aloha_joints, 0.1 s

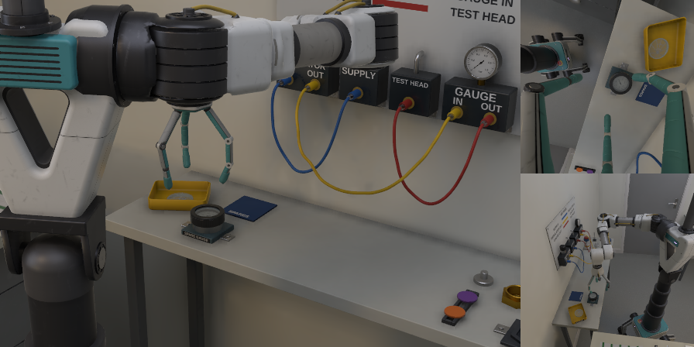R joints 84 41 -96 121 80 -84 117, 487 -102 148, 0 0 -100, 80 -60 0, 109, tips 0 -61 199, 53 31 199, -53 31 199. Torso joints 483. Base. Camera -1067 -453 841, 91 13 -40, 14 -99 0
[1.460, 0.717, -1.677, 2.108, 1.403, -1.460, 2.045, 0.63, 0.000, -0.061, 0.199, 0.053, 0.031, 0.199, -0.053, 0.031, 0.199, 0.483, 0.000, 0.000, 0.000]

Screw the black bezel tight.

done
